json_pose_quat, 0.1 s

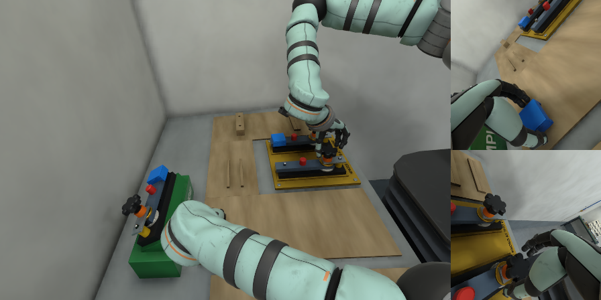R 310 -188 82, -5 5 -100, -88 -47 2, 57, tips 13 4 105, 20 74 105, 6 74 105. L 607 29 22, 1 0 -100, 2 100 0, 53, tips 13 -6 105, 20 -72 105, 5 -72 105. Base. Camera 533 331 501, 9 -79 -60, -99 -2 -11
{"right": {"position": [0.310, -0.188, 0.082], "rotation": [0.009, -0.857, 0.513, 0.037], "gripper": 0.057, "thumb": [0.013, 0.004, 0.105], "index": [0.020, 0.074, 0.105], "middle": [0.006, 0.074, 0.105]}, "left": {"position": [0.607, 0.029, 0.022], "rotation": [0.003, 0.010, 1.000, 0.000], "gripper": 0.053, "thumb": [0.013, -0.006, 0.105], "index": [0.020, -0.072, 0.105], "middle": [0.005, -0.072, 0.105]}, "base": [0.000, 0.000, 0.000]}

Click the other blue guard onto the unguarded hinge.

{"right": {"position": [0.311, -0.188, 0.083], "rotation": [0.013, -0.950, 0.311, 0.023], "thumb": [0.013, 0.003, 0.105]}, "left": {"gripper": 0.054, "thumb": [0.012, -0.006, 0.104]}}
